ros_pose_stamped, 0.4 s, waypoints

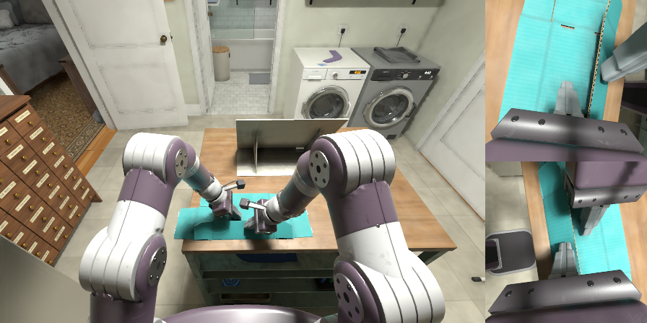R 396 -28 909, 22 45 -87, 97 1 24, 0. L 454 16 880, 2 -46 -89, -100 -2 -1, 0. Base. Camera 20 -1 1563, 72 -1 -69, -1 -100 0
right_pose: {position: {x: 0.3958, y: -0.0285, z: 0.9089}, orientation: {x: -0.661, y: -0.705, z: -0.246, w: 0.077}}
right_gripper: {position: 0.0000}
left_pose: {position: {x: 0.4536, y: 0.0158, z: 0.8796}, orientation: {x: 0.692, y: -0.682, z: 0.173, w: 0.163}}
left_gripper: {position: 0.0000}
base: {forward: 0.0000, left: 0.0000, turn_left: 0.000}

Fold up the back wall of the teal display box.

right_pose: {position: {x: 0.3558, y: -0.0281, z: 0.9289}, orientation: {x: -0.661, y: -0.705, z: -0.245, w: 0.077}}
left_pose: {position: {x: 0.4536, y: 0.0158, z: 0.8696}, orientation: {x: 0.692, y: -0.683, z: 0.168, w: 0.164}}
base: {forward: 0.0001, left: -0.0003, turn_left: 0.001}
